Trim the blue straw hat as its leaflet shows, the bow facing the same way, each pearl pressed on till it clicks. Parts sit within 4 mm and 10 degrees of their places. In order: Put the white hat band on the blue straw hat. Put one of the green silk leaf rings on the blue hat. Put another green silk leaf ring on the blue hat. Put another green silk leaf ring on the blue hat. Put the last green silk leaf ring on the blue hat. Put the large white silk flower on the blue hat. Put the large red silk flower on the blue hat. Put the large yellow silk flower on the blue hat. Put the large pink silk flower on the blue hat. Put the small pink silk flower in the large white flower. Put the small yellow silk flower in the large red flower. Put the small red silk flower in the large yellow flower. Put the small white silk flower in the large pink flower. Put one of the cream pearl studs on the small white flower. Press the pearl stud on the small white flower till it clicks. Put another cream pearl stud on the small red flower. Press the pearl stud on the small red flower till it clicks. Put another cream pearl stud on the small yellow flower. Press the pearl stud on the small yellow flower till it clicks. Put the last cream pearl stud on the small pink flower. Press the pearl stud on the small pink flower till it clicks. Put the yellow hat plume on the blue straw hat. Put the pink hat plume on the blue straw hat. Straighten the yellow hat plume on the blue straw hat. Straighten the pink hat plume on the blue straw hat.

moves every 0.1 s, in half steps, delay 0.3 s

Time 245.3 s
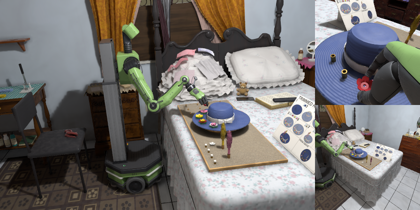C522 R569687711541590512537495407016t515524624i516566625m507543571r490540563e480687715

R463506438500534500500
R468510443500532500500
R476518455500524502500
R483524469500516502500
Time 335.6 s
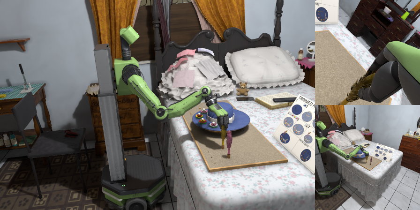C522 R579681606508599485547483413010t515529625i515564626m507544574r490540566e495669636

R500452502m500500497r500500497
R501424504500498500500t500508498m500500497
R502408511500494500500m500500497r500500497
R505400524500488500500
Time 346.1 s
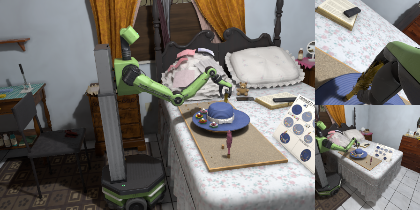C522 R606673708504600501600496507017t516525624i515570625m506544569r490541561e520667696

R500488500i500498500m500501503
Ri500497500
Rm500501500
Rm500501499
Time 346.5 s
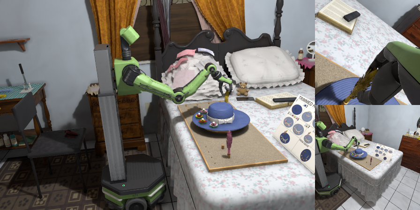C522 R606667710504600501600496508019t515524624i515572626m506543577r490540565e522664697

hold
Rt500501500i500498499m500500497
Rt500510501i500499500m500499497
Rt500511500
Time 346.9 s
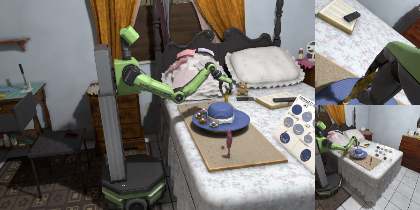C522 R606666710504600501600496509019t515524624i515571626m506544578r490540566e522663697

Rt500505500
Rt500503499i500492499m500500498
Rt500505498i501488498m500500497r500500497
Rt500506498i501489498m500500497
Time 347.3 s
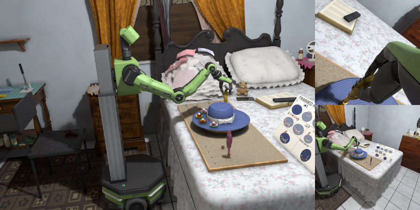C522 R606666710504600501600496509011t515530625i515569626m506544575r490540566e522663697

Rt501508498m500500497r500500497
Rm500500497r500500497
R497502495500502500500m500500497
R496504489500504500500t501508498i501493498m500500497r500500497
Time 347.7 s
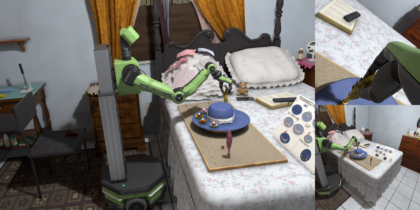C522 R606666710504600501600496509008t515531624i516564625m506544572r490540563e522663697

R496504489
Ri501493498m500500497r500501497
hold
Rm500500497r500501498
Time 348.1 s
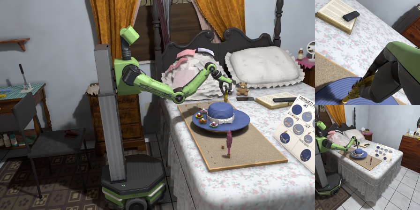C522 R606666709504600501600496507006t515532624i516563625m506544569r490540560e522664696

Ri500494499r500501499
Rt500503499i500498499m500500499
Rt500499500i500501500m500500502r500499501
Rt500498500i500502500m500500502r500499501
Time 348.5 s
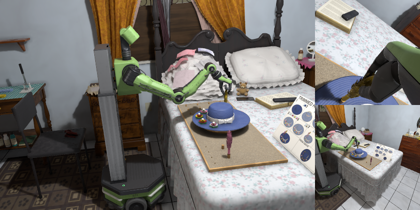C522 R605666708504600501600496507005t516533624i516562625m507544565r490541557e522664696

Rt500496500i500503500
Ri500503500
hold
Rt500497500m500500502r500500504
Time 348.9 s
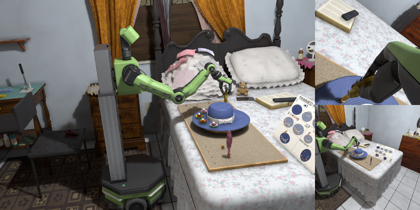C522 R605666708504600501600496507008t515531624i516564625m507544566r490541558e522664696

Ri500501500m500500505r500499505
Rm500500505r500499506
Rm500500505r500500504
Rm500500502r500501503
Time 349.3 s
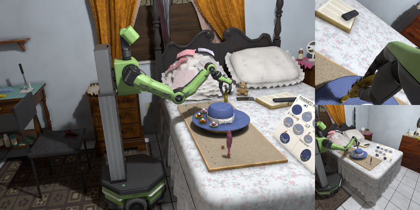C522 R605667708504600501600496507012t515528624i516566625m507544567r490540560e522664696

Rm500500502
Rt500496500i500504500
Rt500487500i500513500r500500501
Ri499512500
hold
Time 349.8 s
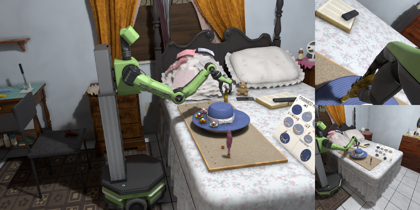C522 R605667708504600501600496507014t515527624i516567625m507544573r490540565e522664696

hold
hold
R500500500
R500480500
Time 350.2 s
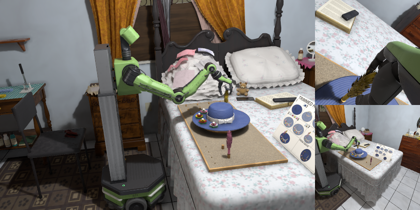C522 R605666708504600501600496507032t515515624i515579625m507544574r490540566e522664696

R500452500
R497428487500504500500
R493418470500508500500
R490436438500516500500
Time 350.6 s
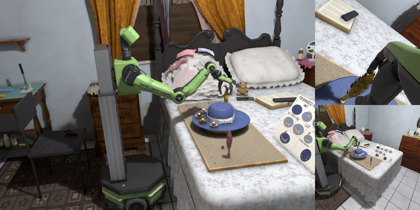C522 R605664708504600501600496507033t515514624i515580625m507544574r490540566e522663696

R485464408500526498500
R480492391500532498500
R479504386500534498500
R481510387499534498500
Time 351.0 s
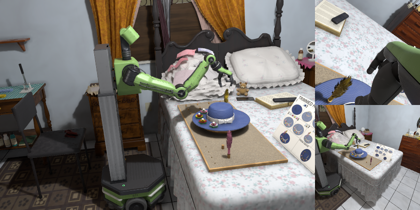C522 R604650699504600500600496499033t515514624i515580625m507544574r490540566e526655693

R481512387499534498500
R480516384499536498500
R478516384499536498500
R479518386497536495500
